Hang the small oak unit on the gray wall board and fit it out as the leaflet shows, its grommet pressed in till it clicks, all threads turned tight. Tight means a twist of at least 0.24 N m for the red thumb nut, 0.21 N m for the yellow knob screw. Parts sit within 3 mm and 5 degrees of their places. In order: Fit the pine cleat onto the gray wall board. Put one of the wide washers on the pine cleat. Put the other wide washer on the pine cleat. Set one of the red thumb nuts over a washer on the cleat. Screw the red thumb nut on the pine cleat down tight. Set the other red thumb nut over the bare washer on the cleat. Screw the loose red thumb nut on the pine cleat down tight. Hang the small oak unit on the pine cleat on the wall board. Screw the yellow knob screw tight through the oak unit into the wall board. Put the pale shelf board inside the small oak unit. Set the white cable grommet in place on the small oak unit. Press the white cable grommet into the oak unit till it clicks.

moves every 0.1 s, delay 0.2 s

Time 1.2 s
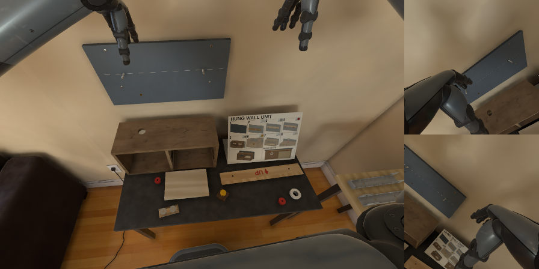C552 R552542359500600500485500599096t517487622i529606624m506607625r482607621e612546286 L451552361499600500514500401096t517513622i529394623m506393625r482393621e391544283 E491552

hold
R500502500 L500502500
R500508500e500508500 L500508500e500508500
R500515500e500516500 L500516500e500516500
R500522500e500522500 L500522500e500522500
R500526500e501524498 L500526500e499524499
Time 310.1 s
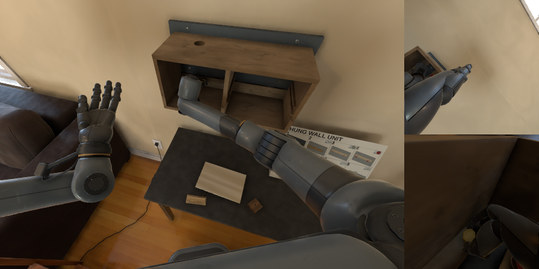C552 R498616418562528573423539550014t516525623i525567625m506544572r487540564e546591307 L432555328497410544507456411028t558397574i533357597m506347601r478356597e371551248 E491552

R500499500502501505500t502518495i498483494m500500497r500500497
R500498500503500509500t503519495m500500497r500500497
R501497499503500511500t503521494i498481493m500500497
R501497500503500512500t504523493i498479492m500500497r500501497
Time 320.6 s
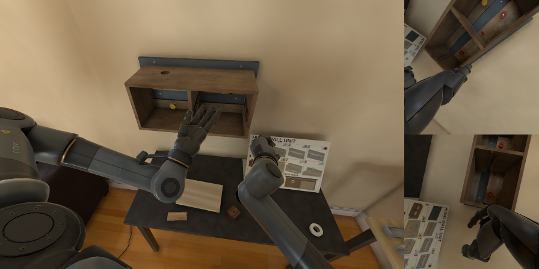C542 R561612353577545545457486589024t517518623i526574625m506544575r487540566e577619238 L494559346521410539458456421029t561399575i533359598m506348602r478357598e400554310 E523542

Lt472588544i497528518m500535518r508596472
Lt440584528i498519511m500531511r505567450
Lt450554510i499510505m500518504r501524456
Lt468528498
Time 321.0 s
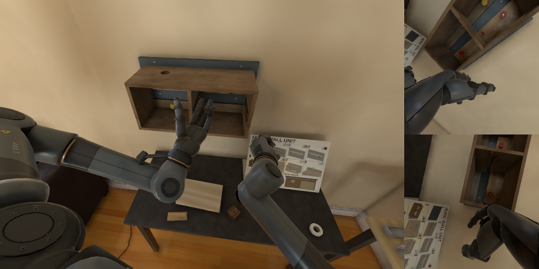C542 R561612353577545545457486589024t517518623i526574625m506544575r487540566e577619238 L494559346521410539458456421081t551485624i530390621m506385624r487458585e400554310 E523542

Lt487511497
hold
hold
R518483501503503499500
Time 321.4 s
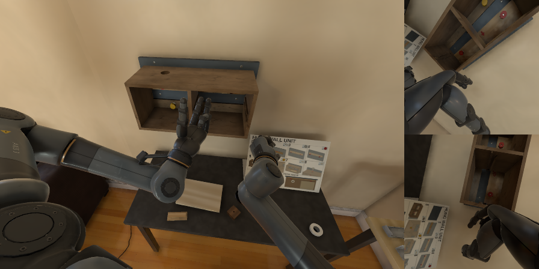C542 R561612353577545545457486589024t517518623i526574625m506544575r487540566e577619238 L494559346521410539458456421096t518513622i529395624m506393625r487460567e400554310 E523542

R536468502506505497500
R547469498506507496500
R551477492505509495500
R552485486503510494500
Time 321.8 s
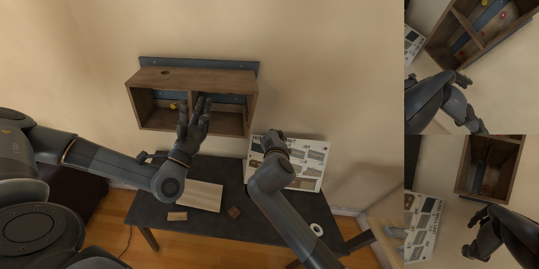C542 R575602353582539542462482591024t517518623i526574625m506544575r487540566e582617237 L494559346521410539458456421096t517513622i529395624m506393625r487460567e400554310 E523542

R549492484501510495500
R530497489500506497500
R510498496
R500500500500501499500
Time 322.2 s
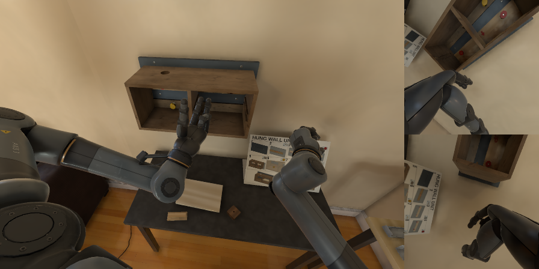C542 R594597347589533532473482594024t517518623i526574625m506544575r487540566e588615232 L494559346521410539458456421096t517513622i529395624m506393625r487460567e400554310 E523542

hold
hold
hold
hold
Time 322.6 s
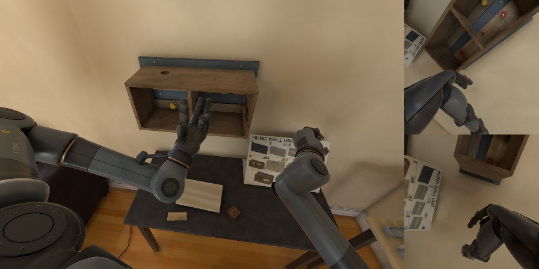C542 R594597347589532531473482595024t517518623i526574625m506544575r487540566e588615232 L494559346521410539458456421096t517513622i529395624m506393625r487460567e400554310 E523542

L510516515496489499500t500493502i499506501m500506500
L519533530492479499500t500487502i499511501m500511500
R501501502 L523541535490477500500t500486502i499510501m500512500
L521541531488478500500i499508499m500512500
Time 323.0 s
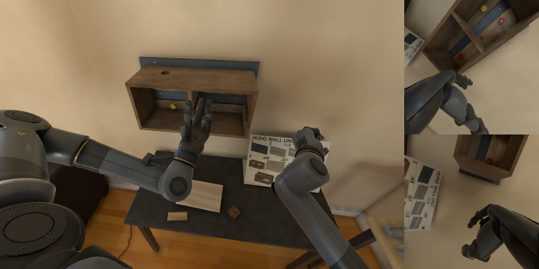C541 R594597347589532531473482595024t517518623i526574625m506544575r487540566e588615233 L498566352513412546470452417092t517508623i528401626m506398625r487460567e409564317 E523542

L516540520485482501500t500494500i499507499m500512500e538533510
L511539508481487503500i499509499m500512500
L506539498478493504500t500498498i499510500m500512500
L503539492475497505500t500493499i499510500m500505500
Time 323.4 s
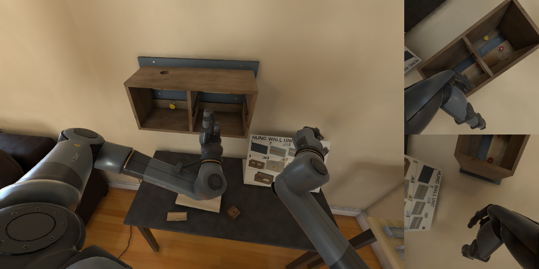C542 R594597347589532531473482595024t517518623i526574625m506544575r487540566e588615232 L505584362501425566494434425067t517496624i527413625m506413625r487460567e425579321 E523542

L501539488473500505500t500490500i500505500m500505500
L500538487473501504500t500489500i500504500m500503500
L498537487474501504500t500494500i500504499m500507499r500500499e494506494
L496536487474501504500t500501500i500501500m500501500e492503495
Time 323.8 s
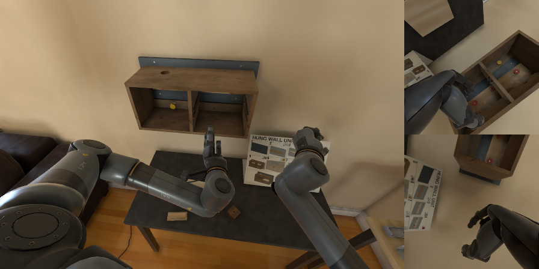C542 R594597347589532531473482595024t517518623i526574625m506544575r487540566e588615232 L505603358504455589501410455050t517488624i526421625m506421625r487460567e424586318 E523542

L494535488473502503500t500501500i500501500m500501500
L493534489473502503500t500498500i500499500m500498500
L491532490473502503500t500497500m500499500r500500501
L489532491473502502500
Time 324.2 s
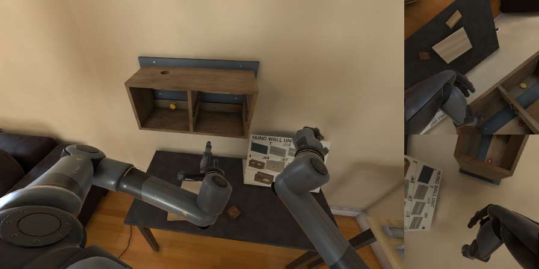C542 R594597347589532531473482595024t517518623i526574625m506544575r487540566e588615232 L503620353508494600506400494047t517486624i526423625m506423625r487460566e420587316 E523542

L488532492473502501500
L488531492474503501500
L489532492475503501500
L490533494477502501500
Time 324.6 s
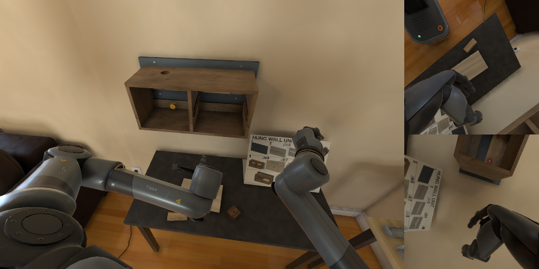C542 R594597347589532531473482595024t517518623i526574625m506544575r487540566e588615232 L498636349511534593510406533045t517484624i526423624m506422625r487460567e413584313 E523542

L491534495480501501500
L492534496482501501500
L494535496485502501500
L495536497488502501500
